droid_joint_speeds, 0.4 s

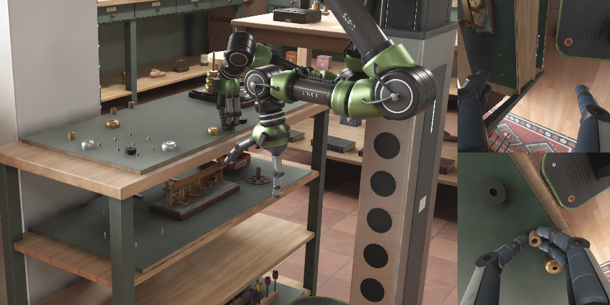R joints -42 -1 115 -39 -99 -118, 408 -14 29, 0 0 -100, -86 51 0, 10, tips 0 -15 145, 12 13 147, -12 12 147. L joints -3 -51 143 0 -108 0, 175 217 -8, 39 -2 -92, -92 5 -39, 126, tips 0 75 145, 12 -74 147, -12 -74 147. Torso joints 577. Base. Camera -638 1573 565, 52 -80 -31, -83 -55 3

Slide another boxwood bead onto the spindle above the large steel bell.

[0.04, 0.03, 0.11, 0.00, -0.08, -0.12, 1.00, 0.000, 0.008, -0.004, 0.000, -0.002, -0.004, 0.000, -0.001, -0.004, 0.00, 0.00, 0.00, 0.00, 0.00, 0.00, 0.00, 0.000, 0.000, 0.000, 0.000, 0.000, 0.000, 0.000, 0.000, 0.000, 0.000, 0.000, 0.000, 0.000]
